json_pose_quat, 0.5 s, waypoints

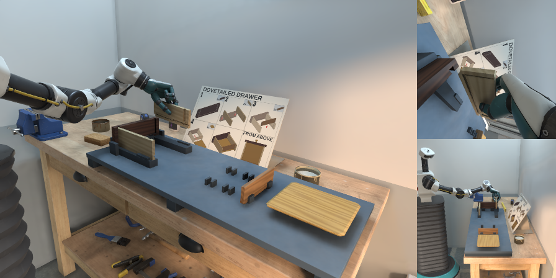R 671 -261 199, -19 -68 -71, 96 -29 2, 7, tips 16 35 124, 25 57 126, 7 57 125, -10 43 56, -22 41 51. Base. Camera -281 -792 462, 88 34 -32, 38 -93 4
{"arm": {"position": [0.671, -0.261, 0.199], "rotation": [0.233, 0.745, 0.548, -0.301], "gripper": 0.007, "thumb": [0.016, 0.035, 0.124], "index": [0.025, 0.057, 0.126], "middle": [0.007, 0.057, 0.125], "ring": [-0.010, 0.043, 0.056], "little": [-0.022, 0.041, 0.051]}, "base": [0.000, 0.000, 0.000]}

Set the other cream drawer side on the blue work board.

{"arm": {"position": [0.668, -0.259, 0.193], "rotation": [0.288, 0.737, 0.538, -0.289], "gripper": 0.000, "thumb": [0.018, 0.052, 0.118], "index": [0.022, 0.047, 0.122], "middle": [0.006, 0.049, 0.121], "little": [-0.021, 0.041, 0.051]}}
